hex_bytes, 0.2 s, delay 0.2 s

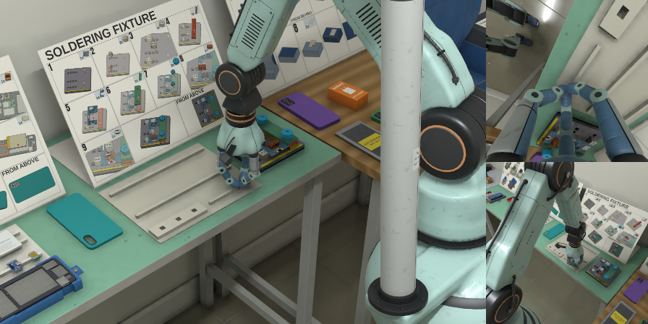R 1 1014 1326, 1 100 0, -67 0 74, 0, tips 0 -6 145, 8 3 147, -8 3 147. Base. Camera 1841, 0 59 81, 100 -1 0

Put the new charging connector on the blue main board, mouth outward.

7FF7FF77A800800800FFF800800800800800800800800800800800800
